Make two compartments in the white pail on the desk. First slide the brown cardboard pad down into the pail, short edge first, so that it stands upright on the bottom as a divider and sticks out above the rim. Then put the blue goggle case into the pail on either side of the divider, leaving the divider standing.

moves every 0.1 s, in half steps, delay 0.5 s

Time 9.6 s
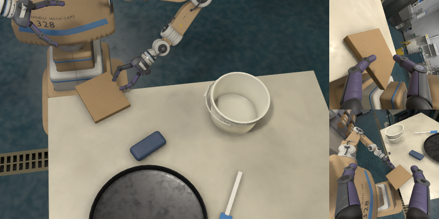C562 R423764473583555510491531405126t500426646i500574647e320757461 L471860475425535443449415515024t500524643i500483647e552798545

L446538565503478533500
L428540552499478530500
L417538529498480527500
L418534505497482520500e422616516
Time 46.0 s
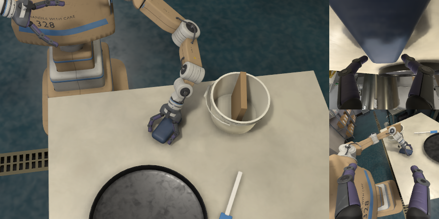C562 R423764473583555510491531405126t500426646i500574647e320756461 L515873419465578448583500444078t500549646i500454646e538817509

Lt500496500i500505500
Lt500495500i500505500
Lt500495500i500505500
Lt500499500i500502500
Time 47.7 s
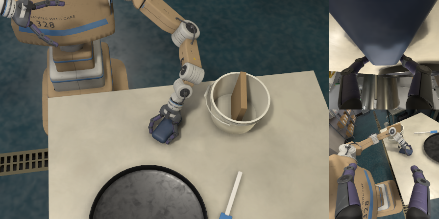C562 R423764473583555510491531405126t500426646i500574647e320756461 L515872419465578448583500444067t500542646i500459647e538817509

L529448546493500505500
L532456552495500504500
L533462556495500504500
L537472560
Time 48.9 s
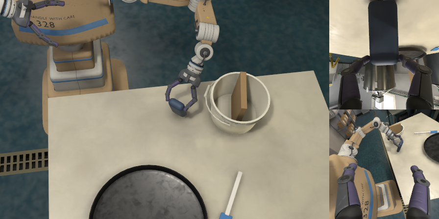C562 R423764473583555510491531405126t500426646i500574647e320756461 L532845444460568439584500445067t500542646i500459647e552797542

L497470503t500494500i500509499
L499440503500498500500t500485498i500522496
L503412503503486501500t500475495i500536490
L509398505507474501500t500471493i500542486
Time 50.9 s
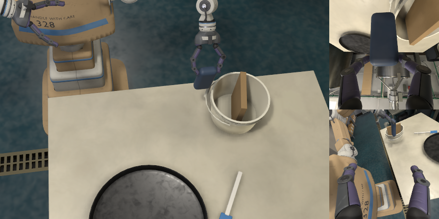C562 R423764473583555510491531405126t500426646i500574647e320756461 L557800453510573433598504519063t500540646i500461646e543755555

L542510509495476493500
L528510506499484496500
L512504504499492498500
hold
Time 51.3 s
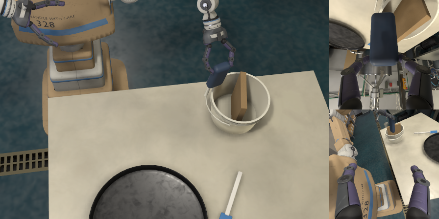C562 R423764473583555510491531405126t500426646i500574647e320756461 L569797455530571437589502545063t500540646i500461646e541752554

L497496503
hold
L499496503499498498500
L499498498500490500500
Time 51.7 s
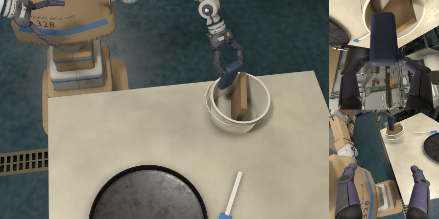C562 R423764473583555510491531405126t500426646i500574647e320756461 L579800457543569442580501560063t500540646i500461646e541752551

L498502494500482500500
L501512491502472499500
L503524490502464499500
L503542492499460498500
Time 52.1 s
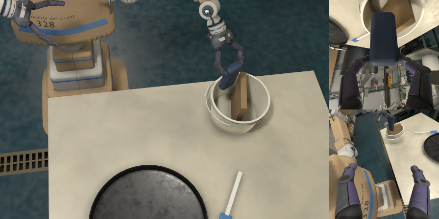C562 R423764473583555510491531405126t500426646i500574647e320756461 L579800457544569442579501561063t500540646i500461646e542752551

L504558494499460496500
L503574497499462496500
L503582497497464497500
L502586499496468495500
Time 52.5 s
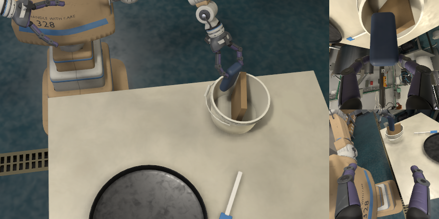C562 R423764473583555510491531405126t500426646i500574647e320756461 L580801456550569448572500570063t500540646i500461646e540749546

L503584501498476494500
L501582502499486498500
L501574502
L499560503
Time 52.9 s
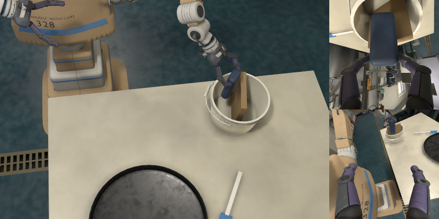C562 R423764473583555510491531405126t500426646i500574647e320756461 L582813454564568464550499587063t500540646i500461646e537746530

L499542503
L499530503
L499522503
L499512503
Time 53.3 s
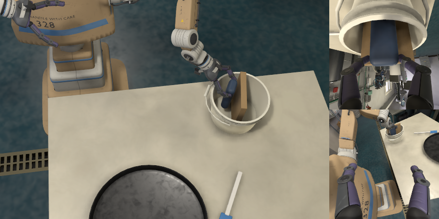C562 R423764473583555510491531405126t500426646i500574647e320756461 L583832453571566475533500594063t500540646i500461646e536752514

hold
L497498503500500500500
L498498501
hold
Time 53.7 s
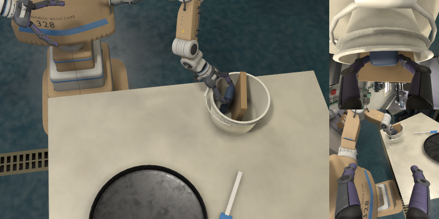C562 R423764473583555510491531405126t500426646i500574647e320756461 L583843453571566475533500594063t500540646i500461646e537758510

L499496503
L497496503
hold
hold
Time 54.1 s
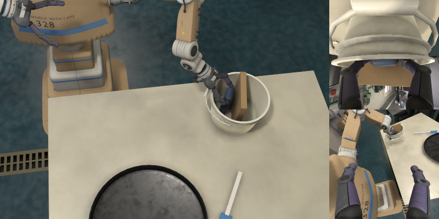C562 R423764473583555510491531405126t500426646i500574647e320756461 L583844454571566475533500594063t500540646i500460646e537759509

hold
hold
hold
hold
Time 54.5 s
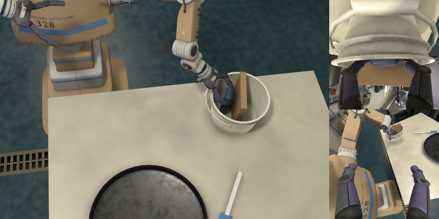C562 R423764473583555510491531405126t500426646i500574647e320756461 L583844454571566475533500594063t500540646i500460646e537759510

Lt500472493i500541487
Lt500486498i500521497
L498498501t500501500i500500501
Lt500502500i500498500
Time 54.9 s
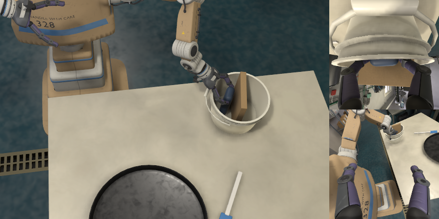C562 R423764473583555510491531405126t500426646i500574647e320756461 L583844454571566475533500594063t500540646i500460646e537759510

Lt500504500i500496500
Lt500506500i500493500
Lt500506500i500494500
Lt500503500
Li500499499
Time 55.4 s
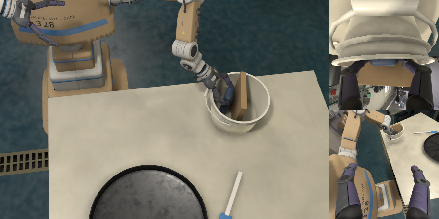C562 R423764473583555510491531405126t500426646i500574647e320756461 L583844454571566475533500594065t500541646i500460647e537759509

hold
hold
hold
L499494503t500499500i500501500
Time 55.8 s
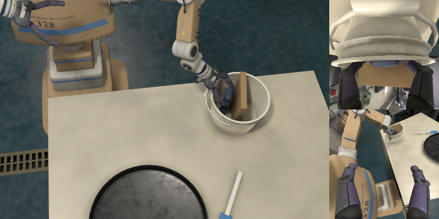C562 R423764473583555510491531405126t500426646i500574647e320756461 L583845453571566475533500594078t500548646i500453647e537759509

L497482503
L493462503
L483442507
L472430511t500501500i500499500
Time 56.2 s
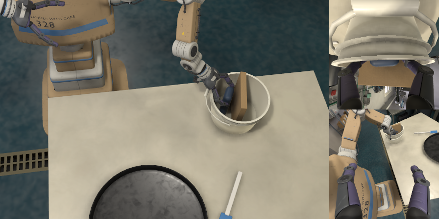C562 R423764473583555510491531405126t500426646i500574647e320756461 L583845453571566475533500594079t500548646i500452646e537759509

L461422511497502499500t500509500i500491500
L453416506496506500500
L447418502496512500500t500506500i500494500
L442420500494516500500
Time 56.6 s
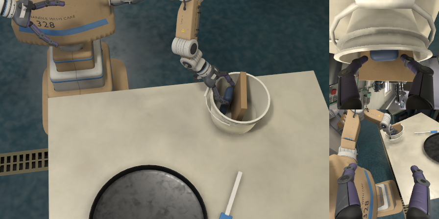C562 R423764473583555510491531405126t500426646i500574647e320756461 L582840454571566475533500594078t500548646i500453646e537757511

L448430499493516499500
L461446500496510500500
L477466501
hold
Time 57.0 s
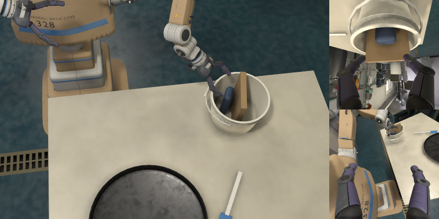C562 R423764473583555510491531405126t500426646i500574647e320756461 L574825455570565471536502593093t500555646i500446646e535749517

hold
hold
hold
hold
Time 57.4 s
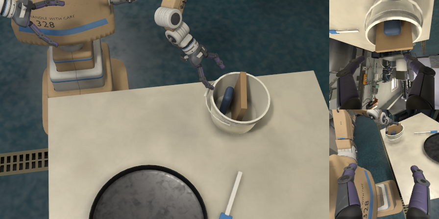C562 R423764473583555510491531405126t500426646i500574647e320756461 L565812455567563462545506589094t500556646i500445646e532742525

hold
hold
hold
hold
hold
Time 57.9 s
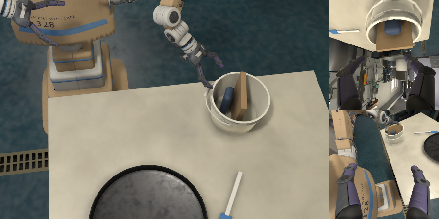C562 R423764473583555510491531405126t500426646i500574647e320756461 L565812455567564462545506589094t500556646i500445646e531741525

hold
hold
hold
hold
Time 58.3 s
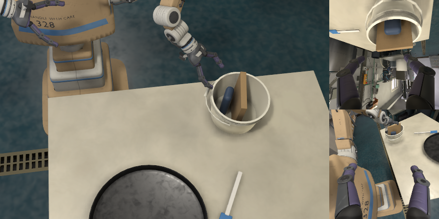C562 R423764473583555510491531405126t500426646i500574647e320756461 L565812455567564462545506589094t500556646i500445646e531741525

hold
hold
hold
hold
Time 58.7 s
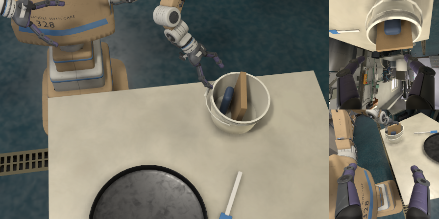C562 R423764473583555510491531405126t500426646i500574647e320756461 L565812455567564462545506589094t500556646i500445646e531741525

hold
hold
hold
hold
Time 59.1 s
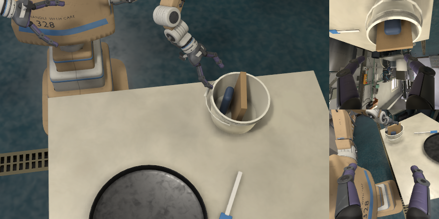C562 R423764473583555510491531405126t500426646i500574647e320756461 L565812455567564462545506589094t500556646i500445646e531741525

done
